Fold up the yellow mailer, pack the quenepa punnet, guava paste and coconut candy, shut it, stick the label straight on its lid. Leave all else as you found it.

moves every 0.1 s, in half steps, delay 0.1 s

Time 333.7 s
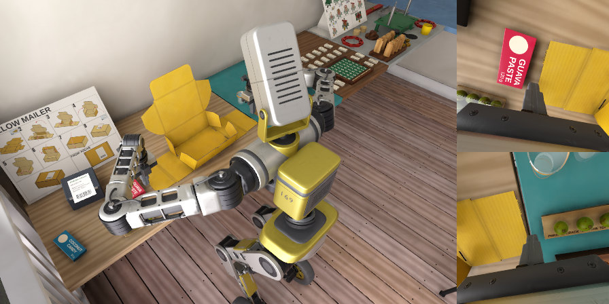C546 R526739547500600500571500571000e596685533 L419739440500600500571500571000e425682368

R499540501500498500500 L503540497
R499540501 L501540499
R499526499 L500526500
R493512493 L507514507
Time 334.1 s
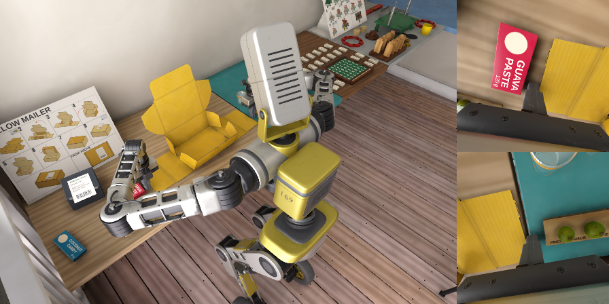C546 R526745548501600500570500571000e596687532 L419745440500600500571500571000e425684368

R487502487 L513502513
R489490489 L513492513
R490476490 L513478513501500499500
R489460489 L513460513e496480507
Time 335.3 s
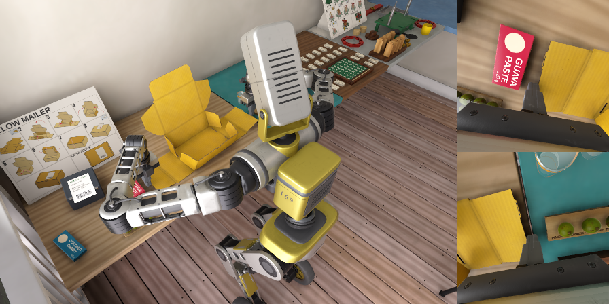C546 R525743547501600500570499571000e595686533 L420743441499600500570501571000e424683369

R493506493 L508504508
R486476486 L513476513
R482458482 L517460517
R483468483 L516468516
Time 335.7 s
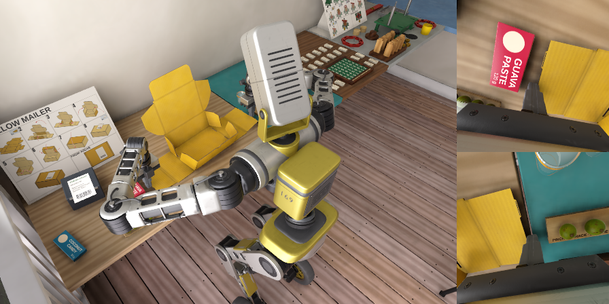C546 R525742546501600501571498571000e595686533 L420742441499600499570502572000e425683369

R489488489 L513486513
hold
hold
R477466480506500511500 L520466520511502506500
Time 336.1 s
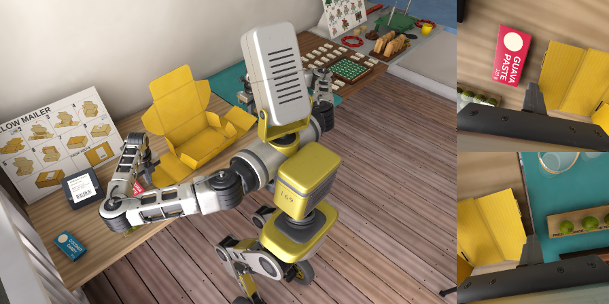C546 R524739546502600501570498571000e594685533 L421739442499600499569502572000e424682370

R465428467514500520500 L534428534520502514500
R449406449520498525500 L550406549524504518500
R443408441520500525500 L557406559523502520500
R435412432521500527500 L565412568524500521500e492470557
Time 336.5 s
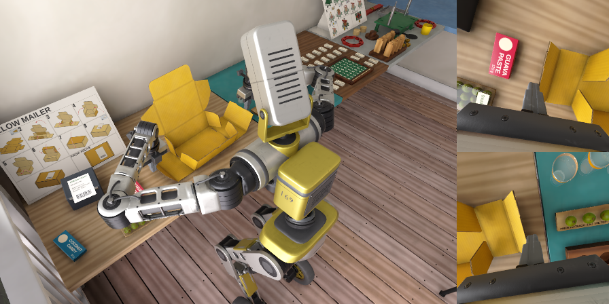C546 R517724539489599513570499571000e594682533 L428724449488599511570501571000e424679371

R428424428521500524500 L574424574524500521500
R424444424514500514500e412480511 L578444578516502513500
R422466422504500504520e397480507 L576466576506500506520
R435488435 L564488566
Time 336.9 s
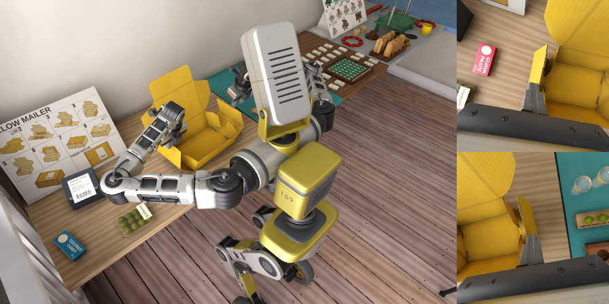C546 R501710523476594525570499571000e582678536 L444710465476594524570500571000e422674387

R450506451499500501535 L550506549500500500540
R463516463 L537514537501502499530
R479516479499500501471 L521518521500502497480
R524500524 L475500475
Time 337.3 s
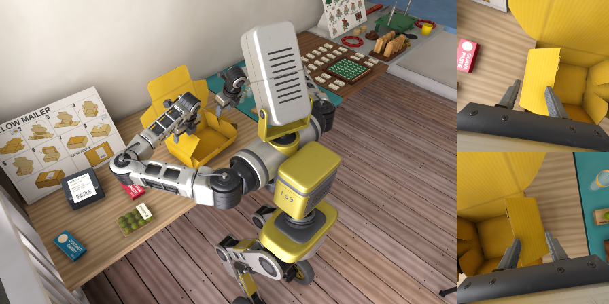C546 R491711513476594524570500571048e566677535 L454711475476594524570500571050e425673403

R566484569 L431484431500500500500
R581494581 L419494417
R572516572 L428516425e496506391
R566528566 L434528434e504506397
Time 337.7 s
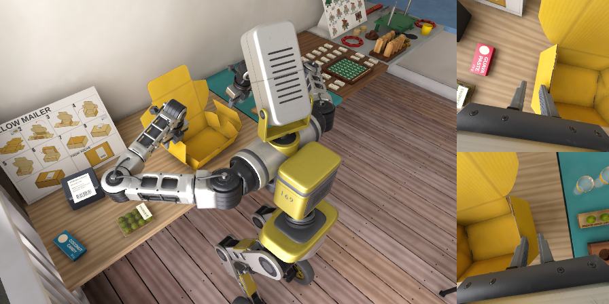C546 R504710526475594524570501571020e580678536 L441710462476594525570499571020e422674388

R559520562500494497500 L432528441501500499500
R530486538501466490500 L421532463516508484500
R494454511503436483500 L415536489530516467500
R466454486501418479500 L436546499541522459500
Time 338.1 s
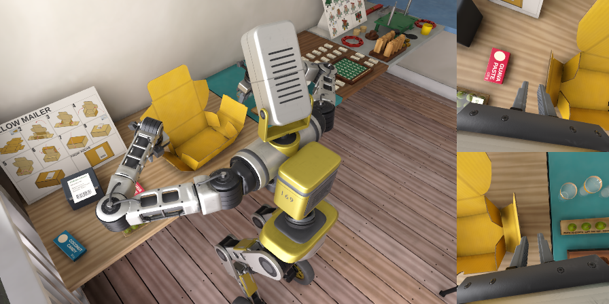C546 R513710536476595520558498582020e596678534 L426717452485594532573489568020e425676367

R455472472500414477540e431482513 L470550501545522458500
R446490463500416477540e419484510 L489532500533514473500
R442500459501416479540 L494512500
R442516459500416480540
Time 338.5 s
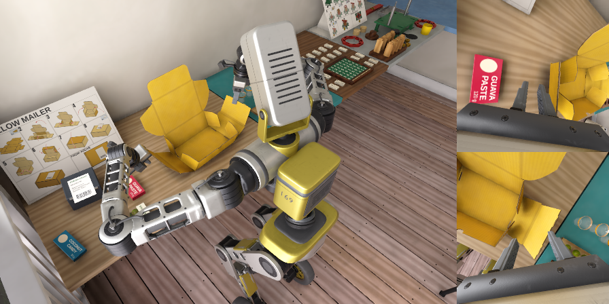C546 R503705530483598507499493600074e582675536 L419725452512583555573456551020e430680352

R446530463500416480530
R448550467501416479500
R455562475501422482500
R473544484500450489500
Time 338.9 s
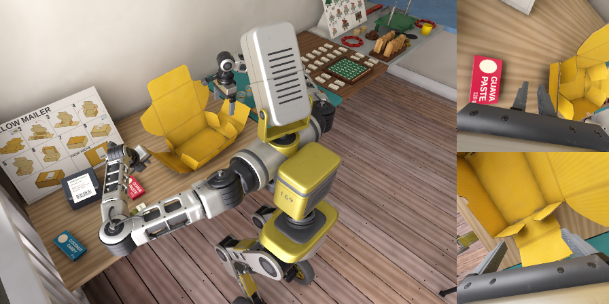C546 R491713522497600500440498580110e564676535 L419725452512583555574456551020e430680352

R492516494
R500500500500498500500
R500500500500500500500
hold
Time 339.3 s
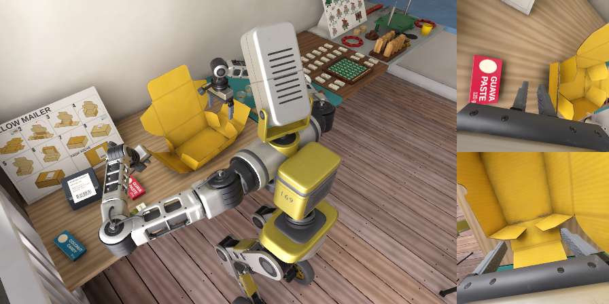C546 R489717521500600500429500570110e558678534 L419725452512583555574456551020e430680352

R501502499
R504518493500496500500
R507534490500494500500
R506536492
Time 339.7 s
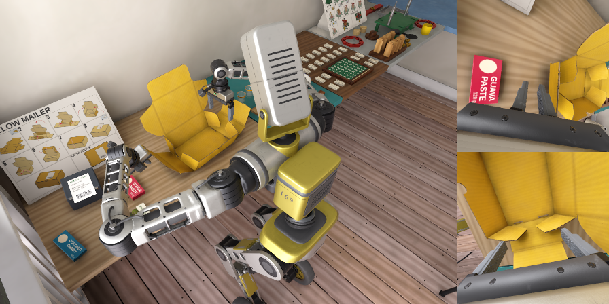C546 R489718520500600500428500570110e559678534 L419725452512583555574456551020e430680352

R503526497 L504500501501500499510
R499518499 L518502504508502492500
R499514499500500500466 L535504513517502483525
R499518499 L545502531521506479500
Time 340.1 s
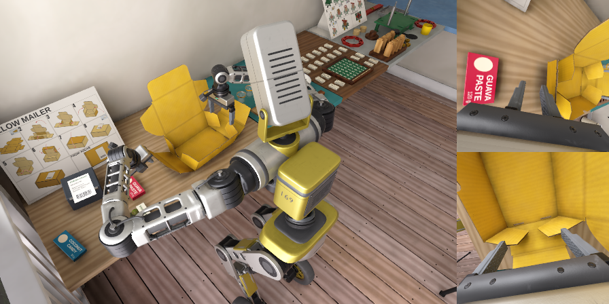C546 R490723519500600500427500568109e559681534 L422725453515580558572451549045e430680351

R499520501 L551496548521510479500
L554490559518508484500
L557486562511506489500
R501514499500500500500 L561492566506504494500e482510550
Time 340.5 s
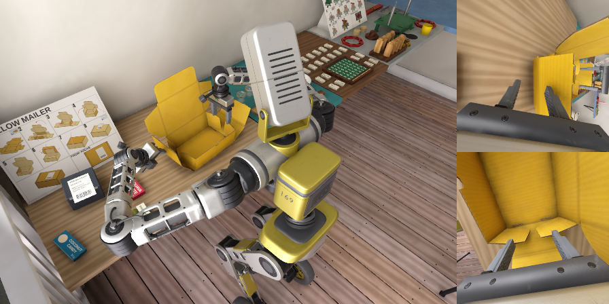C546 R490725519500600500427500568075e559682534 L433724463529568567567435537050e430683354

L561500566501500499506
L561504566494496506500
R501514499500500500480 L558506561484494513500
R499518496 L540508542470488527500
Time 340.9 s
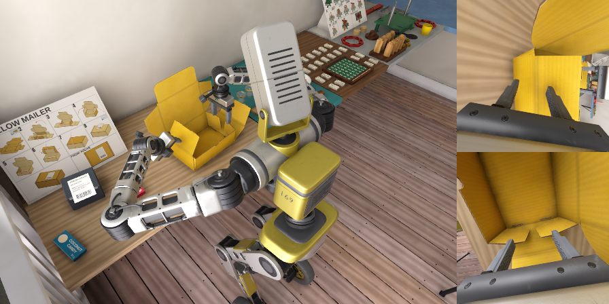C546 R490725519500600500427500568075e560682534 L444723475529568567566435537056e426686366

R493520493500500500477 L520508523460482537500
R492522489 L506506508473484527500
R492514492 L499506501489492511503
R496514493
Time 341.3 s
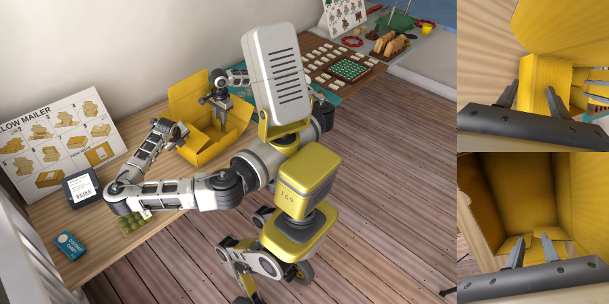C546 R489727518500600501427499568033e558683533 L450724481507584553573459555056e423682383

R499514496
hold
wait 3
L507508507494498503489
L514512511489496508484
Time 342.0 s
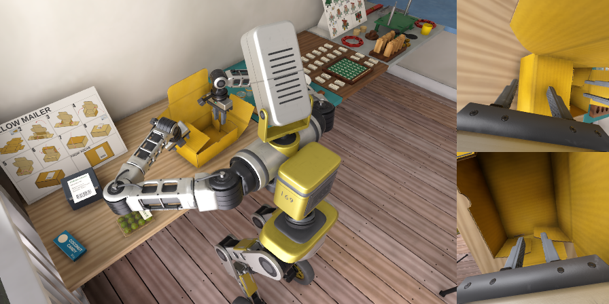C546 R488727518499600502427498569033e558683533 L450724481506585553572460556059e423682384

L513522510475490520500e503482571
Re497498500 L508528508465484530500
L506532506463482534500
L500536500466482531500
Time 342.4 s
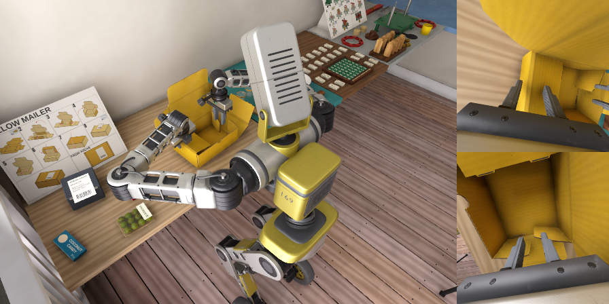C546 R488727518499600502427498568033e558682533 L453726483491591540572478565043e424679398

L496542499477488520500
L492548500490496507503
L489550497
L489544497497500500495
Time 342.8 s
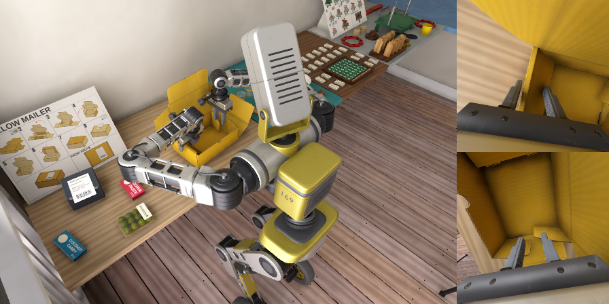C546 R488727518499600502427498568033e558682533 L453734484475594524568499573046e427679410

L487536496
L487524496499500499492
L489512494
L492502494500500500473
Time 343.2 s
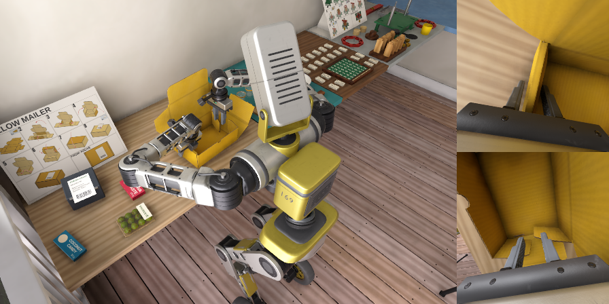C546 R488727518499600502427498568033e558682533 L450741483475594523568500573035e427683409

L494498497
hold
L497498500
L497498500500498500497
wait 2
L496506501500500500500
L497514503
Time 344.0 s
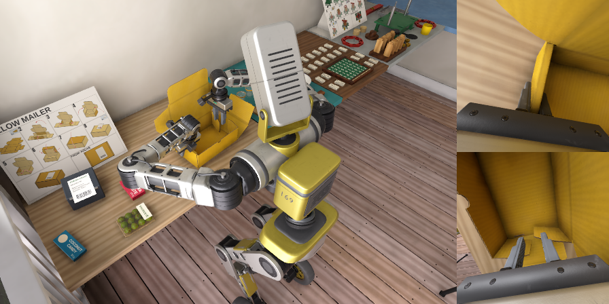C546 R488727518499600502427498568033e558682533 L450741482475594523569500573009e427683408

L497524503e501506501
L497534503e501508501
L499542501
L499548501499498499509
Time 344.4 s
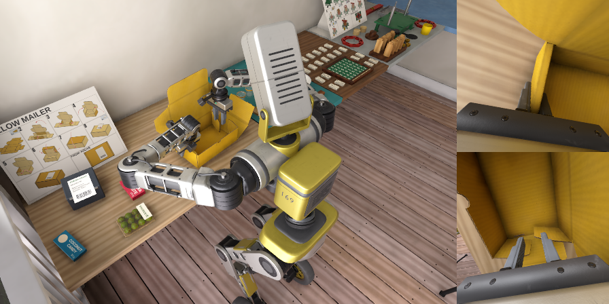C546 R488727518499600502427498568033e558682533 L449742482475594524569500572010e427682408

L499548501
hold
hold
L497544503
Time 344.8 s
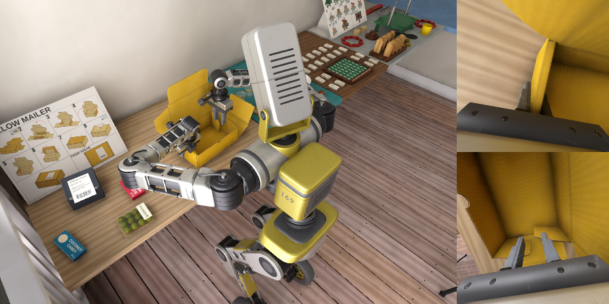C546 R488727518498600502427497568033e558682533 L450743482476594523569500572010e427683408

L497548503
L497550503
hold
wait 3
R506496503496500496517 L496534504
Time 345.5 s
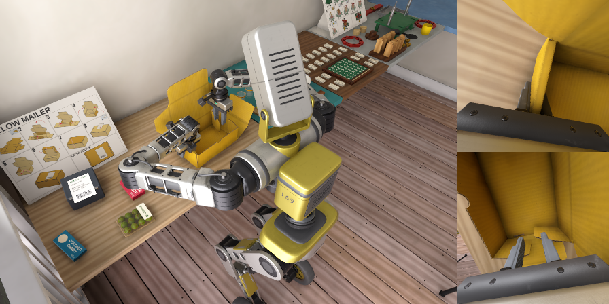C546 R488727518498600502427497568033e558682533 L450743482477595523569499572010e427683408

R513478507496500496540 L496522504
R523474517494502497526 L496520504
R530482521494502497500
R521494516496500496500
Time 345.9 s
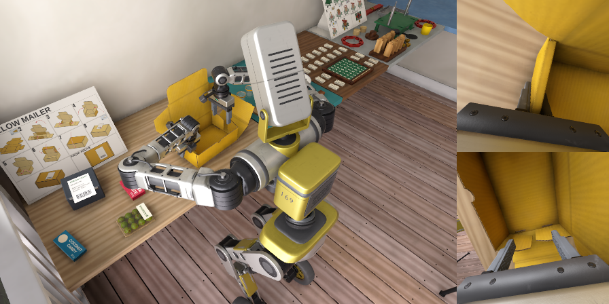C546 R491723519500600500427500569074e560681534 L450743482477595522569500573010e427683408

hold
R499502501
hold
R499502501
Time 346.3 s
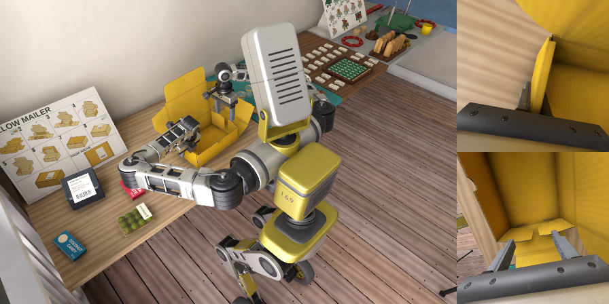C546 R494722521502600498427502569074e563680534 L450743482477595522569500573010e427683408

hold
R497502503
R496504504
hold
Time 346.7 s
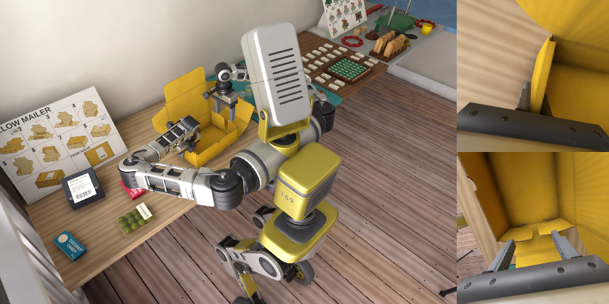C546 R494722521502600498427502569074e563680534 L450743482476595522569500573010e427683408

hold
hold
R514464523492524506500 L494516503
R531428548484550513460 L494512500
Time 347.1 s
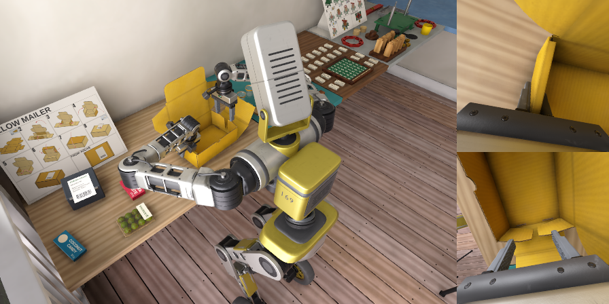C546 R494722521501600498428503570074e562680534 L450743482476595522569500573010e427683408

R547428572479574518460
R555452581473586521467
R561476586472592523500
R562490585472592523500e616500486
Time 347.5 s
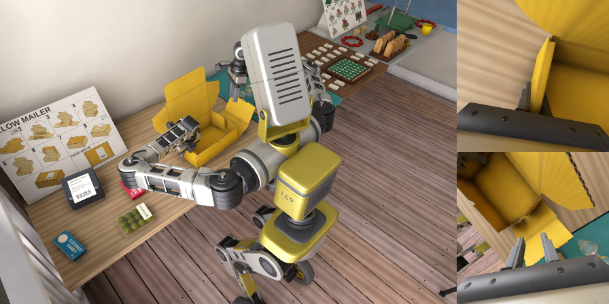C546 R504708536482597485475510596020e579678536 L450743482476594523569500573010e427683408

R562510576472592523500
R558530569472590523500
R535570544476578518500
R507598518479560516510
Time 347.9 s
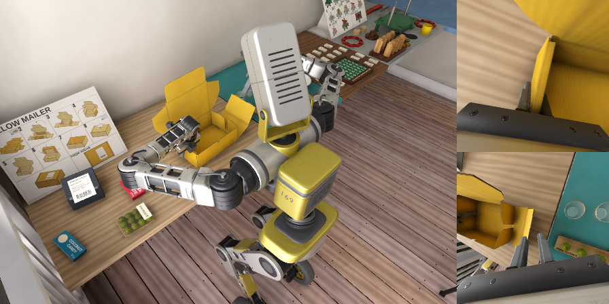C546 R517712552456589487536531588020e603679531 L450743482476594523569500573010e427683408

R480586486475526520500
R462548465469498528522
R448512448472488528500
R442490439476488524500
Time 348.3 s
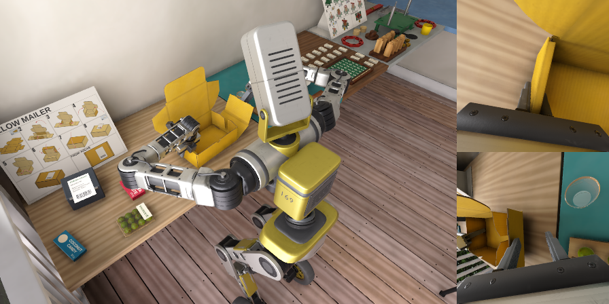C546 R513727548440577478542554573050e610684528 L450743482476594523569500573010e427683408

R439482434482490516500
R439484436487492510500
R438494435e465506513
R438504435500498500505
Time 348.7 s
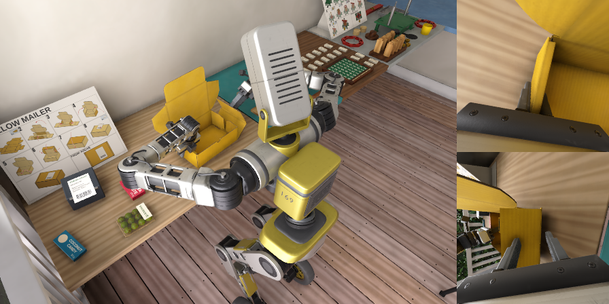C546 R500723535434566465531567568051e605688529 L450743482476594523569500573010e427683408

R439506434507502493500
R443506438514508486500
R459510456530514473500
R479512479542520460504
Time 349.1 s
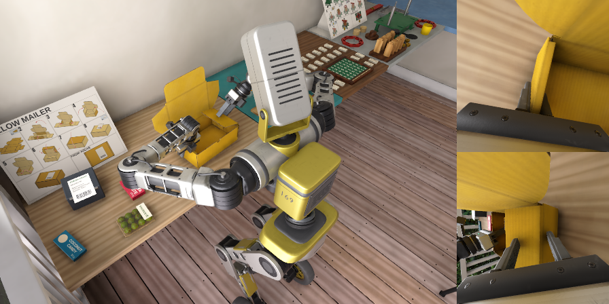C546 R489723522437571470536562570056e595688532 L450743482476594523569500573010e427683408

R492516494548524455500
R494522500548524455500
R497532503544522459500
R500538506535518467500
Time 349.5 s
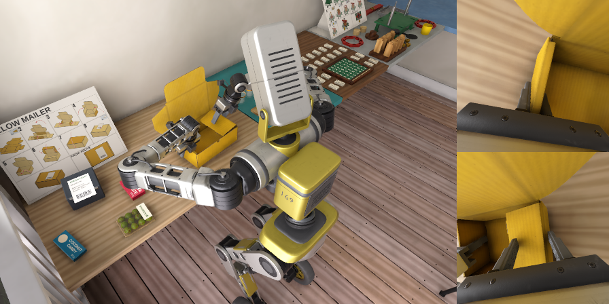C546 R486726519460591505560523577060e577683535 L450743482476594523569500573010e427683408

R503544508521512482500
R503544511507504493494e489508497
R503544514
R501538516500500500486
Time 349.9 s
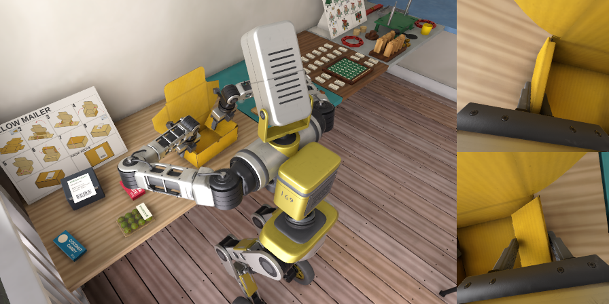C546 R487736521475594524568500573060e567684535 L450743482476594523569500573010e427683408

R504532516
R507524516500500500474
R506510514
R508502514501500499473
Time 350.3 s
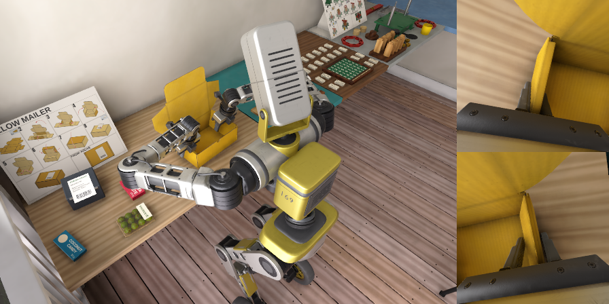C546 R487741523475594523568500573034e569686535 L450743482476594523569500573010e427683408

hold
hold
R500500500500500500500
hold
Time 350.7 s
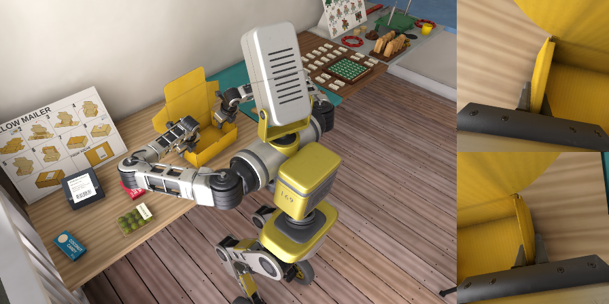C546 R488741525475594524569500573009e570686535 L449743482476594523569500573010e427683408

R500500500500500500497
hold
hold
hold
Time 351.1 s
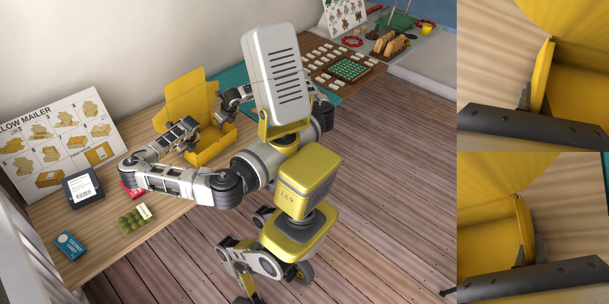C546 R488741525475594524569500573009e570686535 L449743482476594523569500573010e427683408

R497508503
R496516504
R496528504499502499500
R496538504
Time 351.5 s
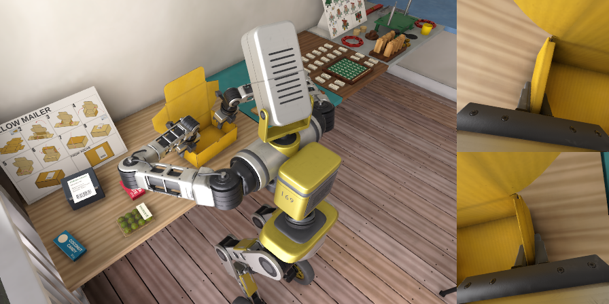C546 R488741525475594524569500573009e570686535 L449743482476594523569500573010e427683408

R496546504
R497550503499500499509
R497550503
hold
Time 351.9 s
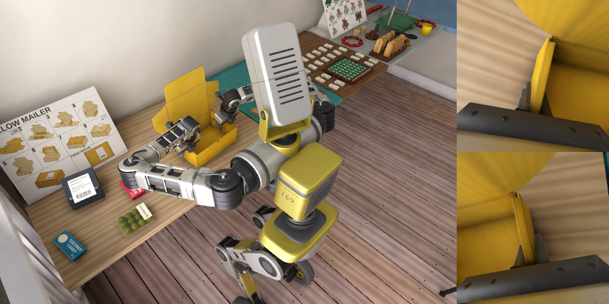C546 R488743525476594524569500572010e570687534 L449743482476594523568500573010e427683408

hold
hold
hold
hold
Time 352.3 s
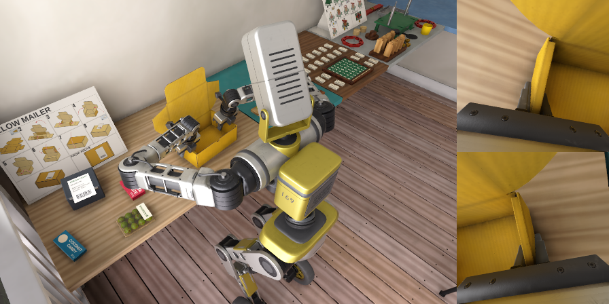C546 R488743525476594523569500572010e570687534 L449743482476594523568500573010e427683408

hold
hold
hold
hold
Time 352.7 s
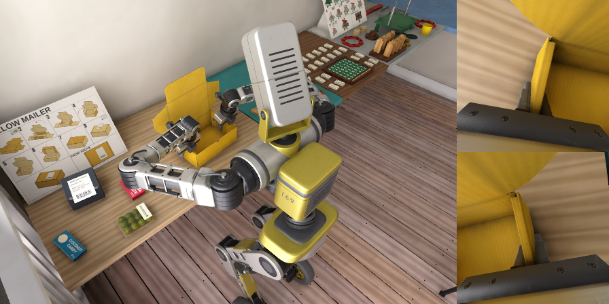C546 R488743525476594523569500572010e569687534 L449743482476594523568500573010e427683408

hold
R494522506500498503505 L494508503501500501505
R490506507 L489504506
R469504506503500503500 L465504507501502501500
R452504500503504503500 L442504507501504501500
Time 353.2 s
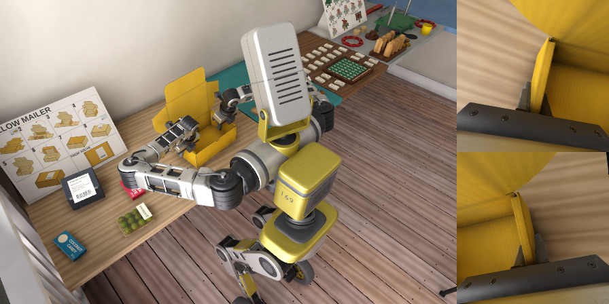C546 R488743525476595522569500572010e569687534 L449743483476594523568500573010e427683408

R442504496503506503500e445498490 L431504507501506501500
R446504497503506503500 L435504506501506501500
R466504497 L458504503
R486504500 L483504503
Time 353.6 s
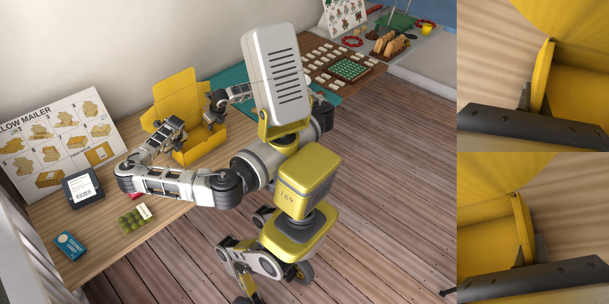C546 R476743524478595523572500569009e559687533 L436743484477594524572500569009e425682403

L494504503
hold
R499504501503500503526 L496504501501500501526
R500502500 L499502501
R503496500503498503500 L503496500
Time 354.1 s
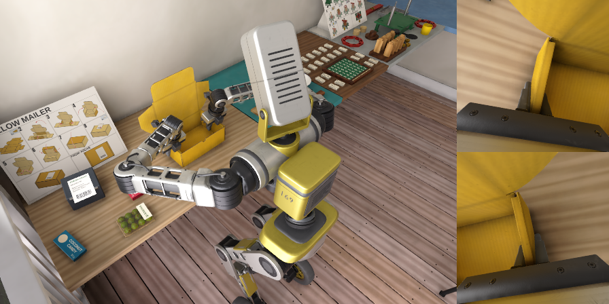C546 R476743524477595523572500569021e557687532 L435743484477594524572500569014e425682403

R506472497 L506472497501498501500
R508442492 L511440494e496466496
R511410483499500499500 L520408489499500499500
R517392477493500496500 L523394477494500494500
